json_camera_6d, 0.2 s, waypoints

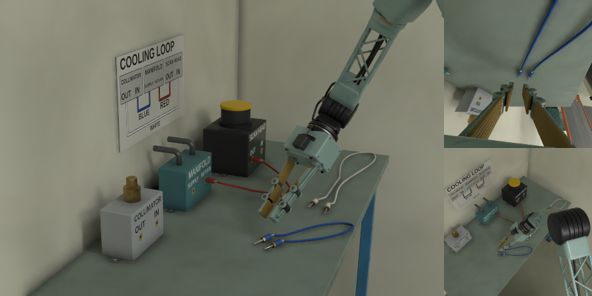R 130 162 1735, -56 80 -23, 65 24 -72, 28. Base. Camera 787, 1 -95 -32
{"arm": {"position": [0.130, 0.162, 1.735], "rotation": [0.515, 0.552, 0.656, 0.653, 0.243, -0.717], "gripper": 0.028}, "base": [0.000, 0.000, 0.000]}

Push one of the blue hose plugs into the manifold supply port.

{"arm": {"position": [0.129, 0.176, 1.737], "rotation": [0.560, 0.533, 0.634, 0.605, 0.258, -0.753], "gripper": 0.028}, "base": [0.000, 0.000, 0.000]}
